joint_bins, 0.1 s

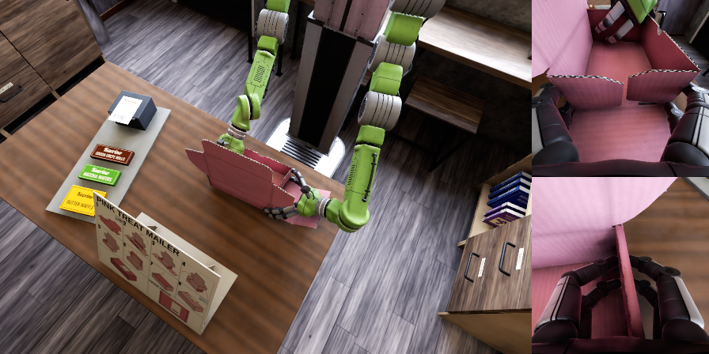R joints -16 -38 83 36 -13 -42 132, 593 -109 26, 76 -3 -65, -3 -100 2, 6, tips 18 -9 142, 18 13 144, -18 16 143, -18 -6 140. L joints 16 16 43 10 99 -116 13, 540 108 26, 1 -90 -43, -100 -1 0, 126, tips 18 88 137, 18 -81 141, -18 -78 143, -18 77 143. Torso joints 690. Base. Camera 899 242 880, -40 -21 -89, -52 85 3

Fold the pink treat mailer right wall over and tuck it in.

128 128 128 128 127 128 129 0 128 128 128 128 128 128 128 128 128 128 128 128 128 128 128 128 128 128 128 255 128 128 128 128 128 128 128 128 128 128 128 128 128 128 128 128
